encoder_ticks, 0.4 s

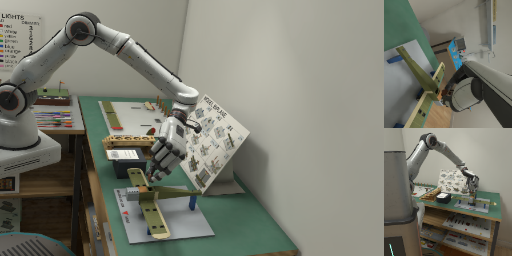R joints 51 34 89 -81 97 48, 247 -531 146, -53 23 -81, -49 -87 7, 4, tips 20 50 176, 23 86 178, 9 64 89, -15 61 79, -31 59 72. Torso joints 485. Base. Camera -599 -1291 793, 74 56 -38, 64 -75 16
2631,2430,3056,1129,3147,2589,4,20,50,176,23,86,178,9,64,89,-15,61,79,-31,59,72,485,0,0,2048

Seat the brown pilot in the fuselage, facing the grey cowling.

2643,2452,3056,1126,3120,2624,0,22,64,172,25,73,174,9,64,89,-15,61,79,-30,59,73,485,0,0,2048
